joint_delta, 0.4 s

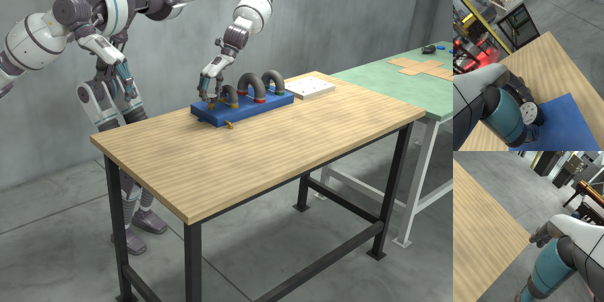R joints 1 62 53 132 74 -92 19, 461 -519 1128, 0 0 -100, 100 0 0, 119, tips 21 -14 152, 30 130 154, 6 130 155. L joints 127 41 -119 127 101 -32 -26, 480 -12 948, 1 -1 -100, 16 99 -1, 43, tips 21 -27 153, 34 -91 155, 9 -90 155. Torso joints 471. Base. Camera 1453 -1442 1640, -47 74 -48, 84 54 2

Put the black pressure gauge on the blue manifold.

R500500500500500500500500t500500500 L413465606410693283091485t503478495i499513498m499512497 T501 B500500500
